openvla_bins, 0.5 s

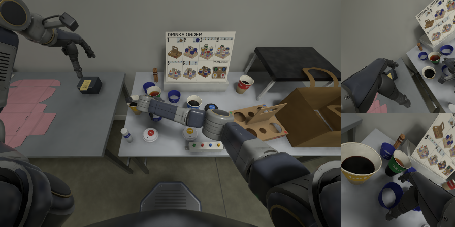R -93 -20 796, 0 56 83, 26 -80 54, 96, tips 15 -12 123, 23 106 124, 6 106 125, -10 40 66, -22 39 60. L -314 -183 483, 0 56 83, 0 83 -56, 96, tips 15 12 123, 23 -106 124, 6 -106 125, -10 -40 66, -21 -39 60. Base. Head 0 56. Camera 722, 0 -56 -83

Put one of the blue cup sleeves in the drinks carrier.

128 140 146 127 127 129 255 128 128 128 128 128 128 128 128 128 128 128 128 128 128 128 128 128 128 128 128 128 255 128 128 128 128 128 128 128 128 128 128 128 128 128 128 128 128 128 128 128 128
